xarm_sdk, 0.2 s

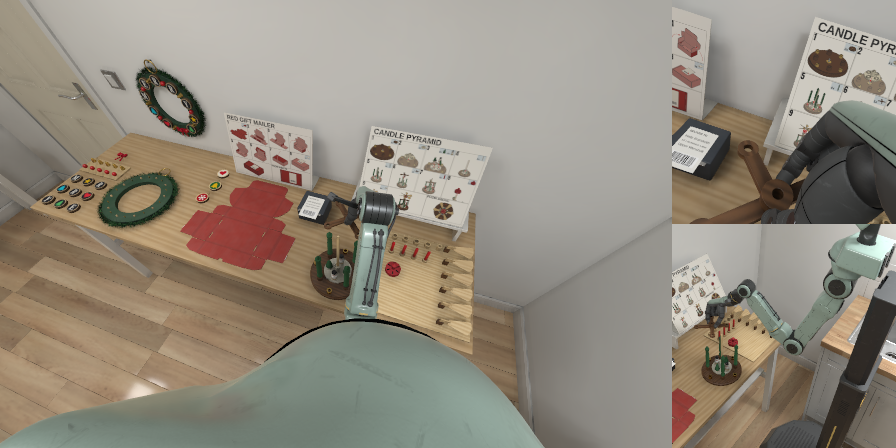R 607 135 285, 2 35 -94, 99 -10 -2, 13, tips 19 34 148, 21 78 150, 8 54 76, -13 52 68. Base. Camera 101 22 936, 57 18 -80, 30 -95 0
arm.set_servo_cartesian([607.3, 135.4, 284.7, -179.0, -20.2, 83.9])
arm.set_gripper_position(95)
arm.move_thumb(19.4, 34.1, 148.3)
arm.move_index(21.3, 78.3, 150.2)
arm.move_middle(8.3, 53.8, 76.0)
arm.move_ring(-13.4, 52.0, 67.7)
base.move(0.0, 0.0, 0.0)

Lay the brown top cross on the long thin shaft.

arm.set_servo_cartesian([577.3, 147.9, 291.6, -180.6, -20.3, 87.0])
arm.set_gripper_position(3)
arm.move_thumb(21.8, 56.8, 141.4)
arm.move_index(24.4, 56.2, 143.1)
arm.move_middle(8.3, 53.5, 76.3)
arm.move_ring(-13.4, 52.1, 67.7)
